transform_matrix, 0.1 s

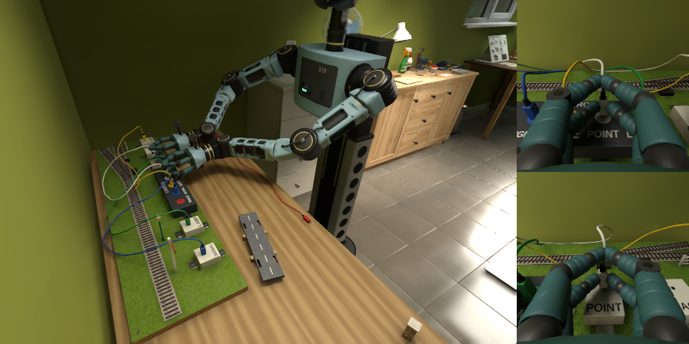R 691 -203 86, 99 1 -14, 1 -100 -2, 0, tips 19 -2 130, 19 7 132, -19 11 130, -19 -10 130. L 679 -58 93, 99 1 -14, 1 -100 -2, 0, tips 19 3 131, 19 -6 132, -19 -10 131, -19 11 131. Base. Camera 818 783 605, -43 -72 -55, -87 50 3
right matrix: 0.141 0.007 0.990 0.691 -0.018 -1.000 0.010 -0.203 0.990 -0.019 -0.141 0.086; gripper: 0.000; thumb: 0.019 -0.002 0.130; index: 0.019 0.007 0.132; middle: -0.019 0.011 0.130; ring: -0.019 -0.010 0.130
left matrix: 0.135 0.010 0.991 0.679 -0.021 -1.000 0.013 -0.058 0.991 -0.022 -0.135 0.093; gripper: 0.000; thumb: 0.019 0.003 0.131; index: 0.019 -0.006 0.132; middle: -0.019 -0.010 0.131; ring: -0.019 0.011 0.131
base: 0.000 0.000 0.000

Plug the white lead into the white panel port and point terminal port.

right matrix: 0.149 0.008 0.989 0.688 -0.019 -1.000 0.011 -0.203 0.989 -0.021 -0.148 0.072; thumb: 0.019 0.027 0.107; index: 0.019 -0.038 0.090; middle: -0.019 -0.031 0.097; ring: -0.019 0.031 0.096
left matrix: 0.141 0.010 0.990 0.677 -0.020 -1.000 0.013 -0.058 0.990 -0.022 -0.141 0.079; thumb: 0.019 -0.028 0.108; index: 0.019 0.038 0.091; middle: -0.019 0.034 0.094; ring: -0.019 -0.032 0.095
